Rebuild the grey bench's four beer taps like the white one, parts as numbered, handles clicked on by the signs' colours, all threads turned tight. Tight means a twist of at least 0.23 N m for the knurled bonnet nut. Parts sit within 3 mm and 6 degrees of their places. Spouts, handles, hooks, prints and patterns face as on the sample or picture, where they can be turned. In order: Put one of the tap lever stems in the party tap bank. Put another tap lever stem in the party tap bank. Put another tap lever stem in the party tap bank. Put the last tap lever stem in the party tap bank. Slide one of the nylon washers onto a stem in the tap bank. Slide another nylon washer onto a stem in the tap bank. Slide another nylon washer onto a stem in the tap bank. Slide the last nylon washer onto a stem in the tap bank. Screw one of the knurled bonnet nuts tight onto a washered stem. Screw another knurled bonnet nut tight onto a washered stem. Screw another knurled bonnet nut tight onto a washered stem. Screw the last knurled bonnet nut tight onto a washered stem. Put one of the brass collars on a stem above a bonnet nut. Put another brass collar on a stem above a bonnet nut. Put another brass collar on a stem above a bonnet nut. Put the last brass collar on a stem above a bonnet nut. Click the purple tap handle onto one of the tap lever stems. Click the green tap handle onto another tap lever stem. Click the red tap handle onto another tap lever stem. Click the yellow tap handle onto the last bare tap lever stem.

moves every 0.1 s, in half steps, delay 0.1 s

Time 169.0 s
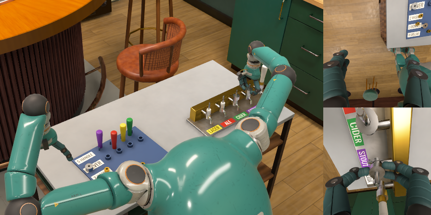C539 R615815677501600500449500586024t500478629i512518630m488519631e626745604 L420761497500600501587499549126t500575645i512426647m488426647e421738430

R504500502500494500500t500498500i500502500m500502500
R504500502500482500500t500497500i500504500m500503500
R504502500500464500500t500496500i500504500m500504500
R502502500500436498500
R500500500498410498500t500499500
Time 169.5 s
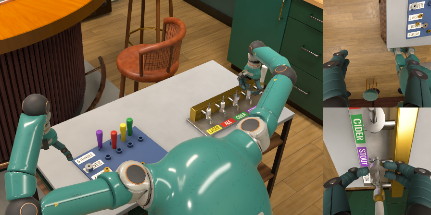C539 R616815677501600500437500578031t500474630i512522631m488522631e626745604 L420761497500600501587500549126t500575645i512426647m488426647e421738430

R498500500498396500500i500502500
R500500500500394500500
R502500500500394500500e502496498
R502500500500394500500
R498500500500394500500
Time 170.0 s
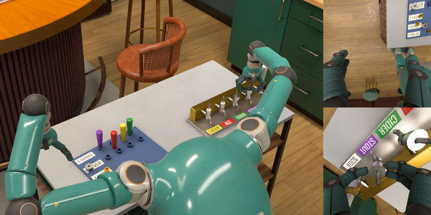C539 R616815677501600500400501496034t500473630i512524631m488525631e626746604 L420761497500600501587500549126t500575645i512426647m488426647e421738430

R500500498498394500500
R500500500498394500500
R500500500500396500500t500505500i500495500m500495500
R500500500500394500500t500506500
R502500500500396500500i500495500m500495500
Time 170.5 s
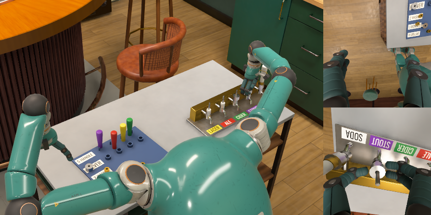C539 R616815677501600500458500409030t500475630i512523631m488523631e627747604 L420761497500600501587500549126t500575645i512426647m488426647e421738430

R498500500500412500500t500499500i500494500m500494500
R498500500500432500500i500495500m500499500
R500500500500462500500t500499499i500499499m500499499e498494500
Rt500504498i500498498m500498498
Rt500507497i500497498m500495498
